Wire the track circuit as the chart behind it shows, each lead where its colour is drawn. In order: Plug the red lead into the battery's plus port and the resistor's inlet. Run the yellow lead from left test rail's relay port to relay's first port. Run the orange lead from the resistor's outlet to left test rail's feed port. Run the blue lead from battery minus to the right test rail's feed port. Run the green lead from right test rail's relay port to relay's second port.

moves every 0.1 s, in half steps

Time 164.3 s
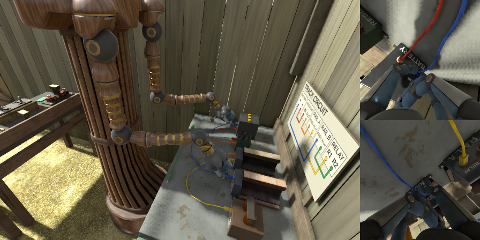C534 R575705410560578482575438478000t500535614i509498678m500492639r489497679e429654432 L616706541568569477434572522000t500465614i518495678m500508638r482496678e464654548

Li505504501
L497498499t500501506i503503501r498503501
Lt500501505
Li500501500
Li500501500
Lt500500507
hold
Rt500500507i507500501r493500501
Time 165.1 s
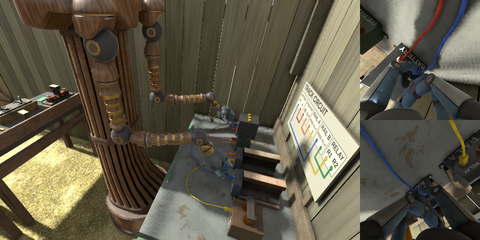C534 R575705410560578482575438478000t500535614i509498678m500492639r489497679e429654432 L616706541568569477434572522000t500465614i522500679m500508638r478500679e464654548

hold
hold
Ri507500501r493501501 Lt500501505
Rt500499505i507501500r493502500
Ri507502501
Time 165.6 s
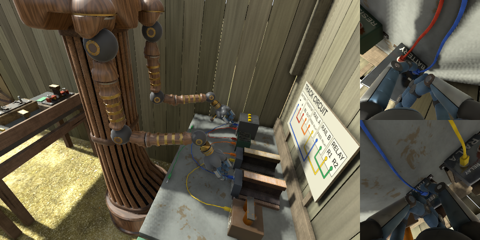C534 R574705410559579483576438478000t500535615i518498679m500493639r480498680e428654432 L616706541568569477434572522000t500465614i522500679m500508639r478500679e464654548

Ri504502500r498502499 Lt500501506
Rt500499506
Lt500500507
Rt500500507 Lt500500508
hold
hold
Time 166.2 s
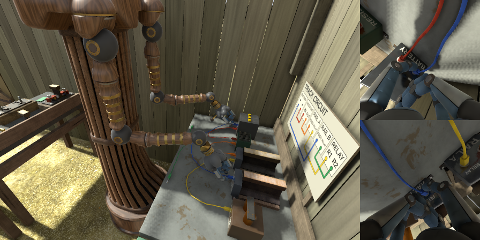C534 R574705410559579483576438478000t500535615i522500679m500492639r478499679e428654432 L616706541568569477434572522000t500465615i522500679m500507639r478500679e464654548

Rt500499507 Lt500501505
R496498502t500499505m500493490 L496496500500498500500
R484490504501508502500 L484488502501492502500
R471482508501516502500 L468482502502484504500t500501506
R453476512501526502500t500499506 L449476501502474506500
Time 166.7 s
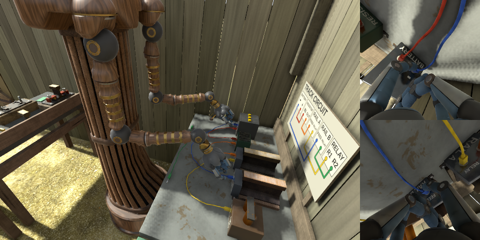C534 R571703411557579479575439473000t500535614i522500679m500493639r478499679e426654432 L613704542569571482432571518000t500465614i522500679m500508638r478500679e460654547

R440474516502534504500 L434472501501466508500t500500507
R433474516502538506500t500499507 L426472500501464508500
R432478513502538506500m500493489 L426478498501462508500
R431484511504538505500 L427482495501462508500
R431488511504538505500 L426486493499462509500t500501505
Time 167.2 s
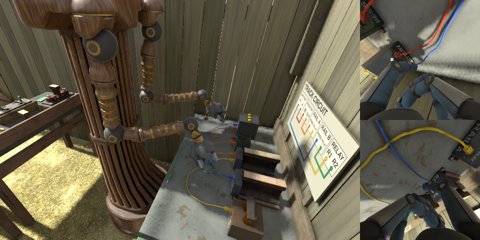C534 R552698414544582464563443448000t500535615i522500679m500492639r478500679e418654434 L593698543565576505424565494000t500465615i522500679m500507639r478500679e444653546

R428488510502540506500t500499505 L426488493499462509500
R428490510502540506500 L426490493499462509500
R428492510504538505500 L425494491497462510500t500501506
R428496508506538504500 L425496490497462510500t500501507
R429498505504538505500t500500506 L425498490497462510500t500500507e479496502
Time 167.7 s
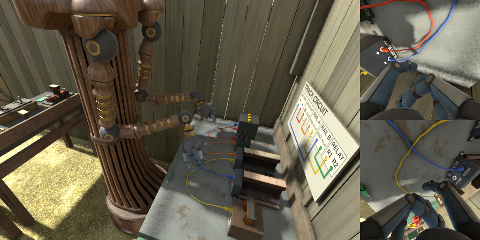C534 R532695416527585455542448426000t500534614i522500679m500492639r478500679e412653436 L572696541553581525427559465000t500465614i522500679m500508638r478500679e433651544

R429498505504538505500t500500507 L425498491497462508500e483496507
R427502506505540502500 L425504490495462509500e485496506
R427506506505540502500 L425506490495462509500e490496506
R429508505505538502500 L426508489495462509500t500501505e492498507
R431510504505538502500t500499505m500493489 L427512491493462509500e491498504
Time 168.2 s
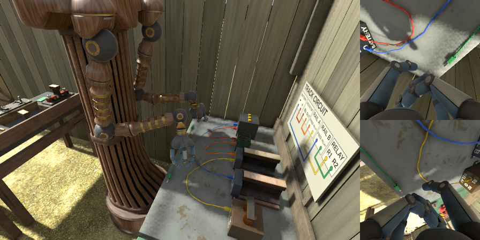C534 R512696417508588453513452413000t500535615i522500679m500493639r478500679e404652438 L551696539537585537441552438000t500465615i522500679m500507639r478500679e428649547

R432514504505538502500 L429516490492462507500e491498504
R434520503505538502500 L433520490494462507500t500501506e494498507
R449526501505538502500t500499506 L446524494494462507500t500501507e503500501
R463528500504534500500 L462528496491464506500t500500507e511502500
R480522499504526498500t500500507 L480524497493472505500e514504498
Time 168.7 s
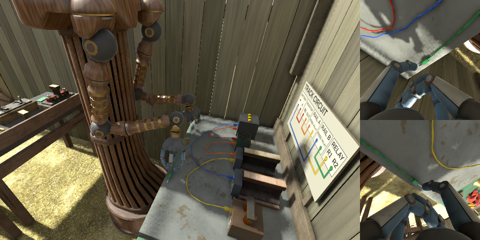C534 R496703418492590457482456412000t500535614i522500679m500492639r478500679e399651441 L535702537519590541465545418000t500465614i522500679m500508638r478500679e426649548

R492516501504518500500 L491516499495482504500
L497508499
R497500499500502500500 Lt500501505
Rt500499505m499493490 L497500499500500500500
hold
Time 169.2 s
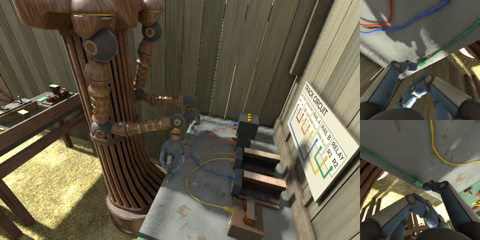C534 R495705418488591459474458413000t500535615i522500679m500493639r478500679e400651442 L534705536514591540471542414000t500465614i522500679m500508639r478500679e428649547

R498500501 L498500501t500501506
R499508498t500499506 L500508504t500501507
R498518496 L499518509t500500507
R497528497t500499507m500493490 L499526509
R497532497 L499532507
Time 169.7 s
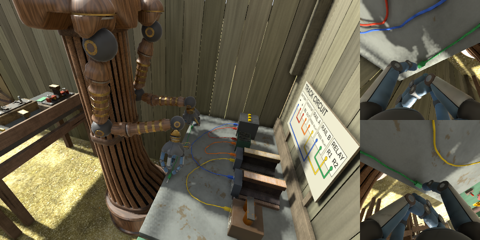C534 R495709417488591459474458413000t500535614i522500679m500492639r478500679e400651442 L534709538514591540471542414000t500465614i522500679m500508638r478500679e428649547

R497528497m500493490 L498530505
R497524499 L499524503499498498500t500501505
R498516501t500499505 L498514501
R498510501 L498508501
L498504501t500501506
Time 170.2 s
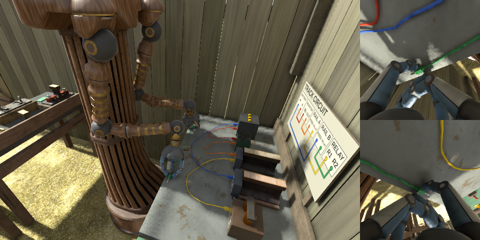C534 R495715417488591459474457413000t500534615i522500679m500492640r478500679e399651442 L534715538514591540472542414000t500465614i522500679m500508639r478500679e427649547

Lt500501507
Rt500500506
Rt500500507m500493489
Li493500500r507500500
hold
Lt500501505i492500499r507500499
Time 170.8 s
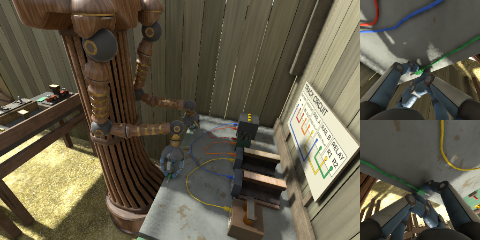C534 R495715417488591459474458413000t500535615i522500679m501493640r478500679e399651442 L534715538514591540472542414000t500465615i517500679m500508639r483500679e427649547

Rt500499505 Li490500497r509501498
Li489500495r511501495
Lt500500506i488500494r512501494
hold
Rt500500506 Lt500500507
Rt500500507
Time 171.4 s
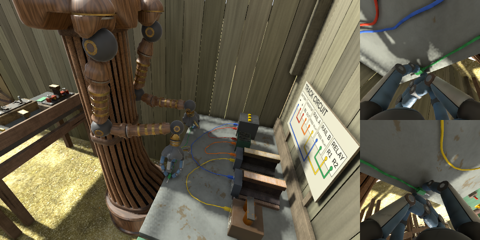C534 R495715417488591459474458413000t500535614i522500679m501492639r478500679e399651442 L534715538514591540472542414000t500465614i514500679m500508638r485500679e427649547

hold
hold
hold
Rt500499505
Ri493500500r507500500
Ri493500499
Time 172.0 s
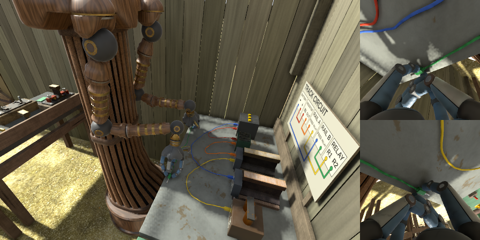C534 R495715417488591459474458413000t500535614i519500679m501492639r481500679e399651442 L534715538514591540472542414000t500465615i514500679m500508639r485500679e427649547

Rt500499506i492500498r508500499
Ri490500496r510500496
Rt500500507i490500496r511501495
Rr511501494
Rr511501495
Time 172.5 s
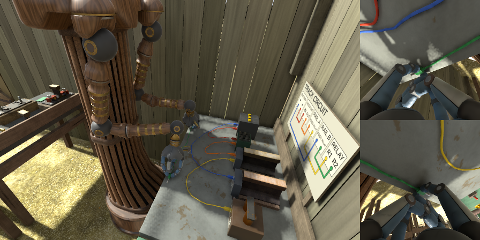C534 R495715417488591459474458413000t500535615i515500679m501492639r486500679e399651442 L534715538514591540472542414000t500465615i514500679m500507639r485500679e427649547

Ri490501495
Rt500499505r510500495
Ri490500495
hold
hold
R497484497500494500500e494500491 L497478493500508500500
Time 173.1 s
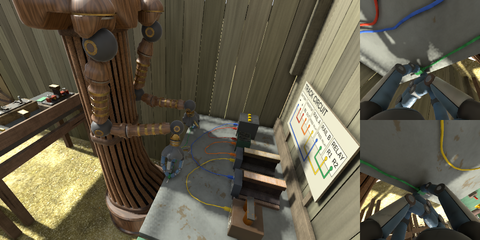C534 R495715417488591459474458413000t500535614i515500679m501492639r486500679e399651442 L534715538514591540472542414000t500465614i514500679m500508638r485500679e427649547

R499468492500486500500 L497456482500516500500
R501454482500478500500 L498440458500522500500
R508446471500472500500 L502434436500528500500
R515448464500468500500 L506440420500530500500
R523454456500470500500 L509452410501530502500
